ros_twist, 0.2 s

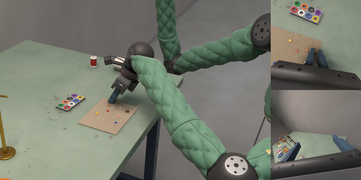R 540 -686 366, 98 -9 -18, -12 -98 -16, 110. L 681 -338 18, 32 -31 -89, -69 -72 0, 15. Camera 1101 671 683, -39 -78 -50, -90 42 5

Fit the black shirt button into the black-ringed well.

right_twist: {linear: {x: 0.000, y: 0.000, z: 0.000}, angular: {x: 0.00, y: 0.00, z: 0.00}}
right_gripper: {position: 0.110}
left_twist: {linear: {x: 0.001, y: -0.001, z: -0.001}, angular: {x: 0.00, y: 0.00, z: 0.00}}
left_gripper: {position: 0.012}
